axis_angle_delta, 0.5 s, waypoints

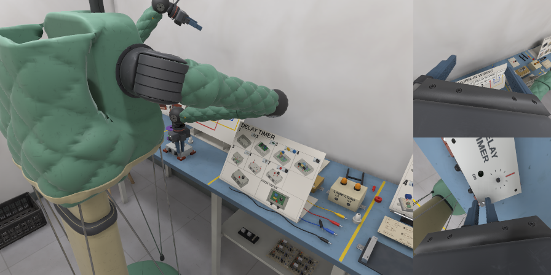R 467 143 54, 0 0 -100, 98 -20 0, 16. L 728 245 656, 74 -45 -51, -56 -82 -9, 110. Base. Camera -374 -815 840, 65 59 -49, 67 -74 -1

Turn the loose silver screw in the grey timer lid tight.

right position: -0.1 0.0 0.0; rotation: 0.00 0.00 1.00 64.3
left position: 0.0 0.0 0.0; rotation: 0.61 -0.74 -0.27 0.1
base: 0.0 0.0 0.0
